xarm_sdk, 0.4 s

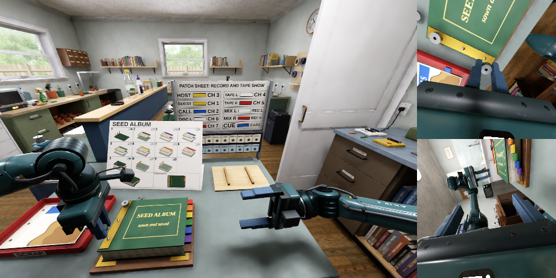R 370 -109 149, -3 100 -6, -1 -6 -100, 96. L 361 246 117, 1 -1 -100, -97 -25 -1, 19. Base. Camera 121 -4 470, 90 -4 -43, -4 -100 0
right.set_servo_cartesian([370.1, -109.0, 149.2, -93.6, 0.5, 1.7])
right.set_gripper_position(744)
left.set_servo_cartesian([361.1, 246.3, 117.0, -179.4, -0.9, -75.5])
left.set_gripper_position(146)
base.move(0.0, 0.0, 0.0)

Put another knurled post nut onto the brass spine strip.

left.set_servo_cartesian([363.6, 248.6, 101.0, -179.6, -1.2, -74.6])
left.set_gripper_position(113)
base.move(0.0, -0.1, 0.0)
